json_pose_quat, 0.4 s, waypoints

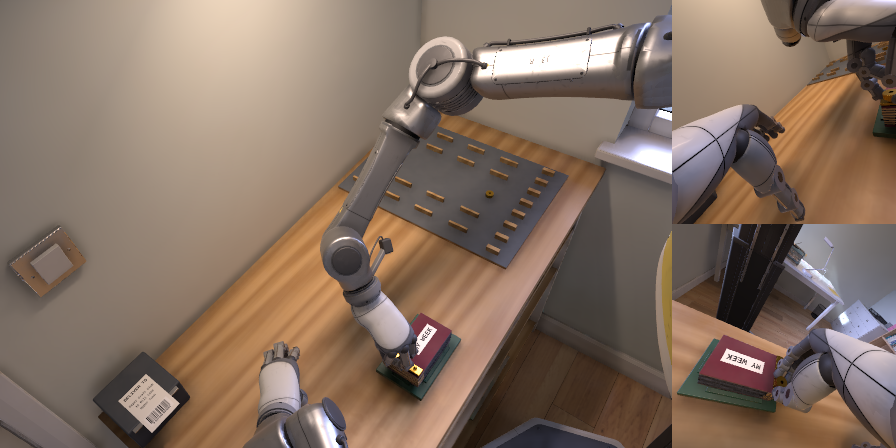R 460 -21 77, 0 -1 -100, -83 56 -1, 11, tips 16 36 134, 26 63 135, 7 63 135, -11 47 60. L 611 87 66, 5 -33 -94, -53 79 -31, 104, tips 9 10 133, 25 -112 135, 6 -113 135, -11 -113 131. Base. Camera 342 416 956, 28 -60 -75, -94 -33 -9
{"right": {"position": [0.460, -0.021, 0.077], "rotation": [0.001, 0.468, -0.884, 0.006], "gripper": 0.011, "thumb": [0.016, 0.036, 0.134], "index": [0.026, 0.063, 0.135], "middle": [0.007, 0.063, 0.135], "ring": [-0.011, 0.047, 0.060]}, "left": {"position": [0.611, 0.087, 0.066], "rotation": [0.022, 0.279, -0.945, 0.171], "gripper": 0.104, "thumb": [0.009, 0.010, 0.133], "index": [0.025, -0.112, 0.135], "middle": [0.006, -0.113, 0.135], "ring": [-0.011, -0.113, 0.131]}, "base": [0.000, 0.000, 0.000]}

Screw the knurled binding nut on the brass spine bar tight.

{"right": {"position": [0.459, -0.024, 0.077], "rotation": [-0.001, 0.062, -0.998, 0.001], "gripper": 0.000, "thumb": [0.016, 0.049, 0.130], "index": [0.025, 0.057, 0.133], "middle": [0.007, 0.059, 0.133]}, "left": {"position": [0.610, 0.086, 0.066], "rotation": [0.022, 0.279, -0.945, 0.170]}}
